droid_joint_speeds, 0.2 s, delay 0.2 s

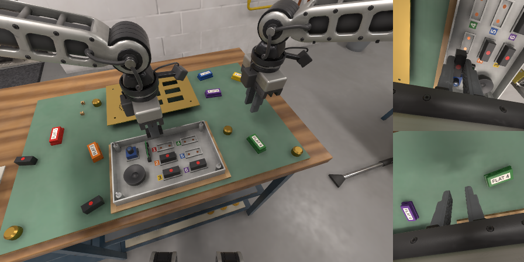R joints 101 33 -113 92 -82 73 -51, 476 -152 88, 0 0 -100, -95 -30 0, 23. L joints 101 33 -112 112 -87 73 7, 391 106 87, 0 1 -100, -94 -34 -1, 15. Torso joints 425. Base. Head 0 53. Camera 114 0 449, 60 0 -80, 0 -100 0

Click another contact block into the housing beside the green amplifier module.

[0.00, 0.01, 0.00, 0.01, 0.00, 0.00, 0.00, 0.79, -0.14, -0.08, -0.07, -0.05, -0.15, -0.09, 0.05, 1.00, 0.000, 0.000, 0.000, 0.00, 0.00, 0.00]
